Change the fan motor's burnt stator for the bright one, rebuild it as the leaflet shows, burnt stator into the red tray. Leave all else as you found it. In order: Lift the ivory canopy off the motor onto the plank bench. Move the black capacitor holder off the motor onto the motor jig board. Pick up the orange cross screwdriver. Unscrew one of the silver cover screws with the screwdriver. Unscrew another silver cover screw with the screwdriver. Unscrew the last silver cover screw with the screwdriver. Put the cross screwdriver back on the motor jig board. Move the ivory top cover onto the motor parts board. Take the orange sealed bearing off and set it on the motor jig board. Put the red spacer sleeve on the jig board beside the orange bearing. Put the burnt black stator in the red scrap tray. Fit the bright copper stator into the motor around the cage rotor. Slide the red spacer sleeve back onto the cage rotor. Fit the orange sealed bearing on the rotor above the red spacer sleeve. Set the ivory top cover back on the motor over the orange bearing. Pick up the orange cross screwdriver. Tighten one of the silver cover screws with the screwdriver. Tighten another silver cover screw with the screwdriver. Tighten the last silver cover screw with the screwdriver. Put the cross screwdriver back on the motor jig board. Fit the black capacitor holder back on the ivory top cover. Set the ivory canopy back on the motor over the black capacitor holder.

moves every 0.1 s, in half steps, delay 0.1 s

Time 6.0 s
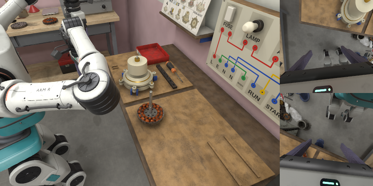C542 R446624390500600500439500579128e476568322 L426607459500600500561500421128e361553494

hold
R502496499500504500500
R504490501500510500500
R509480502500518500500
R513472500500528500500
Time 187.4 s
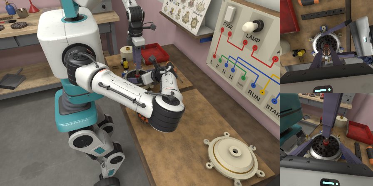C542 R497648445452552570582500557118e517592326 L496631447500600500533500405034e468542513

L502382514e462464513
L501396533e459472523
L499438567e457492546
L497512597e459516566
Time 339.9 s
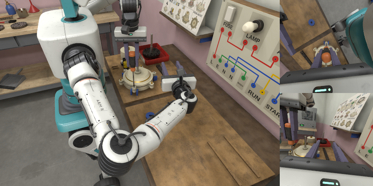C542 R534613419493506600600499507055e486595300 L491615422500600501400500504029e480551496

L498504501499606498500e511528501
L502504499500606500500
L501504502500606500500
L502504499500606500500e509526502
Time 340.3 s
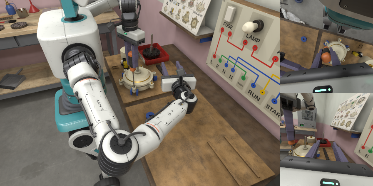C542 R534613419493506600600500507055e486595300 L491615422500600501432500574029e482557496

L502504499500606500500
L502504499500606500500e504516501
L502504499500608500500e499498502
L502504499500600500500
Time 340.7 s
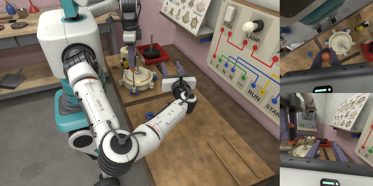C542 R534613419493506600600500507055e486595300 L491616422500600500515500599029e484562495

L498504501499562498500
hold
L502504499500504500500
hold
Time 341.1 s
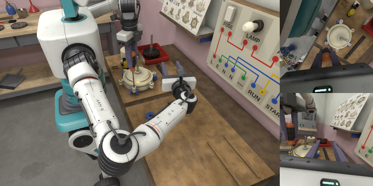C542 R534613419493506600600500507055e486595300 L491616422501600500550499587029e484562495

hold
L500496500
L499490502498494499500e495486504
L502492501498456501500e493480504
